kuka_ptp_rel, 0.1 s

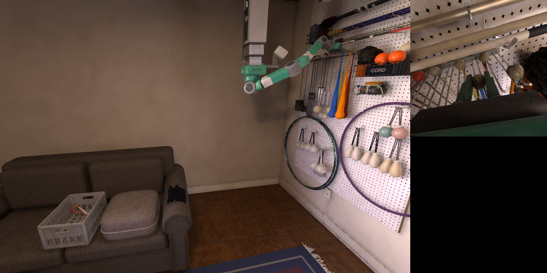R joints 48 110 -58 62 66 -60 -156, 723 -170 1790, 95 -7 -31, -8 -100 0, 26. Torso joints 435. Base. Camera -682 -1684 1552, 13 95 -27, 99 -15 -2

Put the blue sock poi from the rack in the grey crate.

PTP_REL {A1 -0.77, A2 -0.88, A3 1.79, A4 -0.17, A5 -1.63, A6 -1.10, A7 -0.71}
GRIP(0.0)
